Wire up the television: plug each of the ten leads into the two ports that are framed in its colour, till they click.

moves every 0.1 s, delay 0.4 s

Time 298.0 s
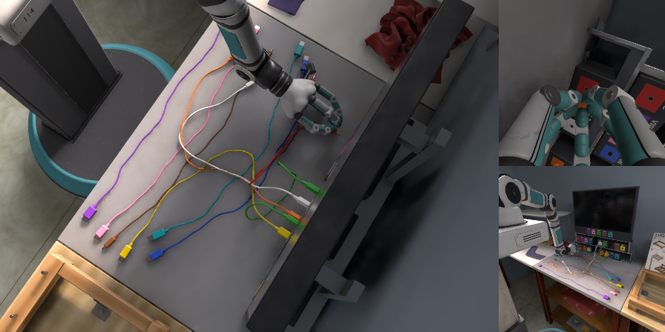C576 R553807353581531450491423437010t500487645i513496645m508511645r492511645l488496645e472689388

R503499497t500503499i495502498m497496498r503496498l505502498
R503499496t500497502i505498503m503504503r498503503l496499503
R503499496i504499502m502503502r498503502l497500502
R503498496t500501499i499500499m499499499r501499499l501501499
R503499496t500499500i502499501m501501501r500500501l499500501
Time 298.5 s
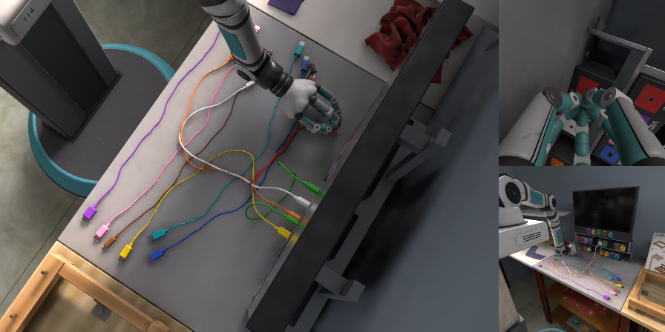C576 R554807353581531450491423437004t500490644i509497643m506508643r495508644l491497644e472690388

R504500497t500504498i496502498m497496497r503495497l506502497
R504500498t500509496i489504494m493491494r507490493l512504493
R504498498t500512493i485505490m490487490r510486489l516505489
R503497498t500505497i493502496m495494496r504493495l508502495
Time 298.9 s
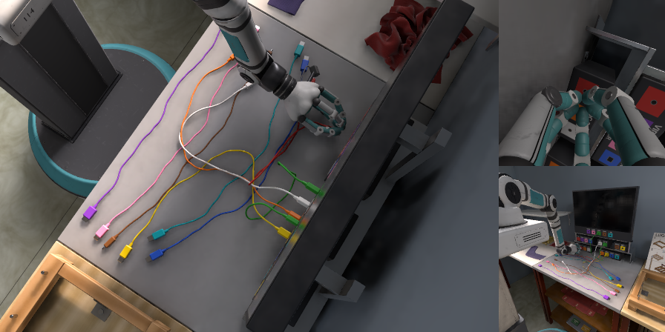C576 R556807351581531450491423437009t500488646i512496645m508510645r493510645l489497645e472691387

R503496497t500497502i503499503m501502503r497503503l496499503
R503497496i504499503m502502503r498503503l496499503
R503499495t500498501
R502500496l499500500
